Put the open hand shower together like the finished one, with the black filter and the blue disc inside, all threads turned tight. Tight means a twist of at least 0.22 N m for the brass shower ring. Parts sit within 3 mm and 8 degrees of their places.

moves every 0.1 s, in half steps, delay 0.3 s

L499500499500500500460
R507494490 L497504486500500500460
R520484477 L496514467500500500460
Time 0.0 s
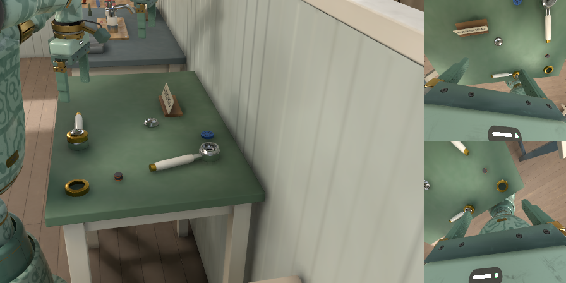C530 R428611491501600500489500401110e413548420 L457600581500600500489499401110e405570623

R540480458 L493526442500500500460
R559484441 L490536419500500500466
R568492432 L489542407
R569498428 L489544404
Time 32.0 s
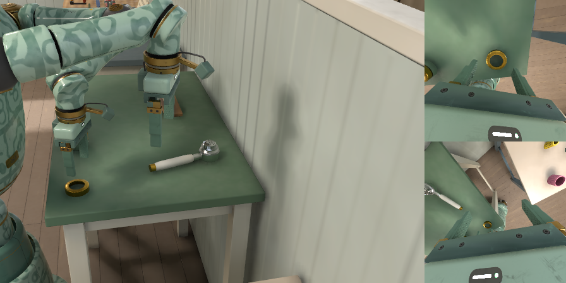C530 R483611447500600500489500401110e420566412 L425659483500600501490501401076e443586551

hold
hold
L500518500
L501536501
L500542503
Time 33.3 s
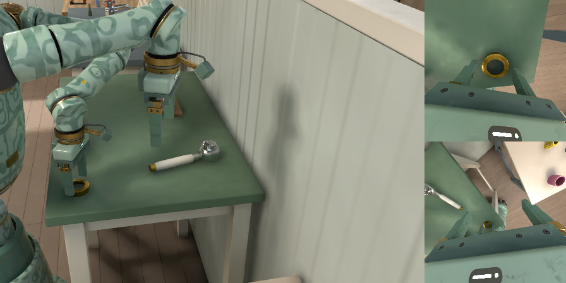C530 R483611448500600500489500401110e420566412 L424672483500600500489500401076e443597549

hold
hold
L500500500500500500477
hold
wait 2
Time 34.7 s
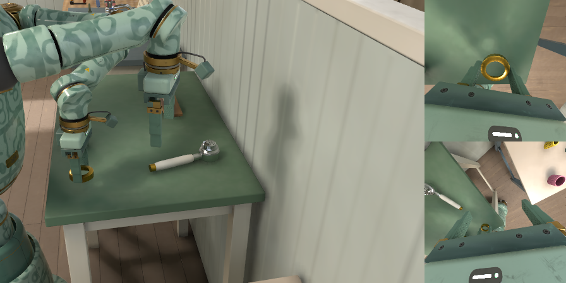C530 R483611447500600500489500401110e420566412 L431661486500600499512499401059e443586557

R497504511500498500460 L598482555500448500500
R497514531500494500460 L599488557501448499500
R497526557500488500460 L599494557501450499500
R496538578500484500478 L602498557501450499500
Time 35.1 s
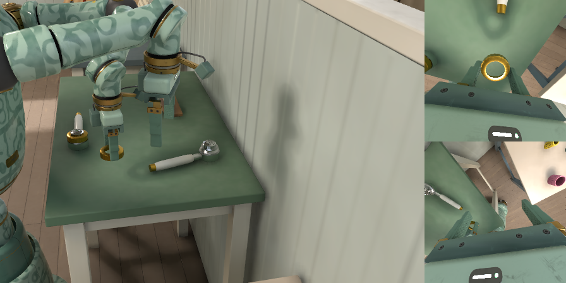C530 R483611448500600500489500401110e420566412 L450653497499600499548500412059e442581568

R496544592501480499500 L600498555499448499500
R494546596501478499500 L599500557500448497500
R496548595500478494500 L599502557501448499500
R498550595501478487500 L599502557501450499500
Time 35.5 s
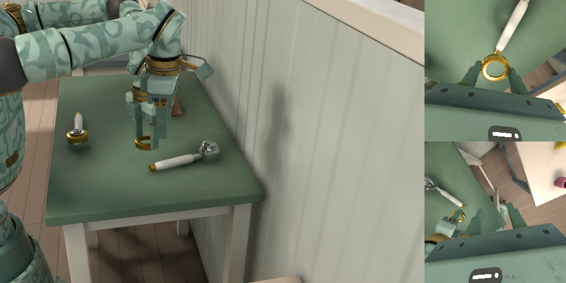C530 R483617460500600500498500400050e424570419 L471652509499600500576501435059e441581573

R500552593503478480500 L596504554500450497500
R500554593504478476500 L593506551500448497500
R500556591506480477500 L579510543501454499500
R501558589507480479500 L555514530501466499500
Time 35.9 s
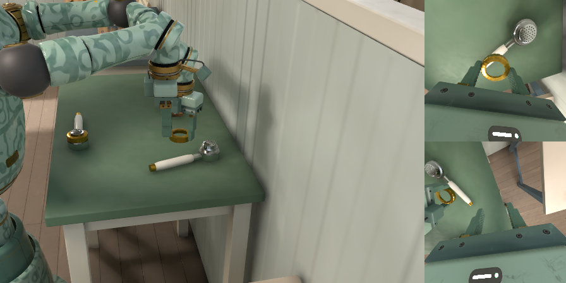C530 R482628480506600501515500401050e428576429 L492653521499600500595501468059e442584570

R501562586509478477500 L530514516501480499500
R500566585509478477500 L511506506
R500570576509478477500
R503574562510478479500
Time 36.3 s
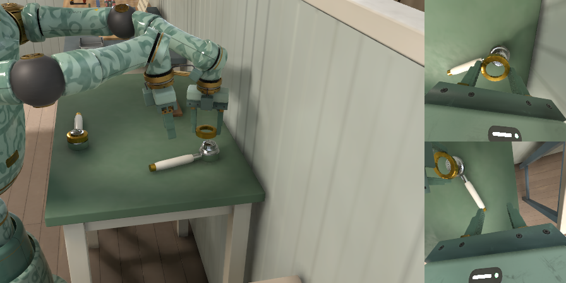C530 R483638497519598505527500404050e429582435 L506655529499600500600501495059e443589563

R503568542510482482500 L499500499
R501552521508486486500
R499532507504490490500
R500514500
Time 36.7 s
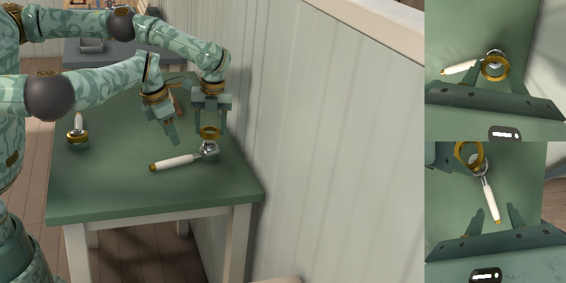C530 R483653513532594515543500410050e430593441 L507656530500600500600500499059e443590562

hold
hold
hold
hold
